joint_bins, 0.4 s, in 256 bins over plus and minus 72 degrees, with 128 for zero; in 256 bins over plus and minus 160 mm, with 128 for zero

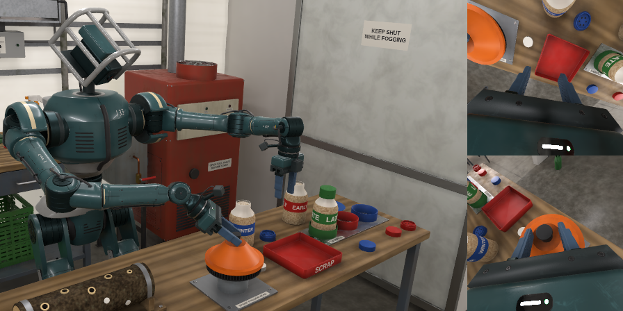R joints 72 2 -83 69 -128 39 24, 591 173 165, 50 62 -60, 78 -62 1, 50. L joints 88 49 -73 64 -97 102 -158, 559 394 245, 1 -1 -100, -13 99 -1, 55. Torso joints 436. Base. Camera 1520 -683 797, -71 63 -30, 65 76 6

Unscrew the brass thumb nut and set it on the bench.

128 128 128 128 128 128 128 9 128 128 128 128 128 128 128 129 128 128 128 128
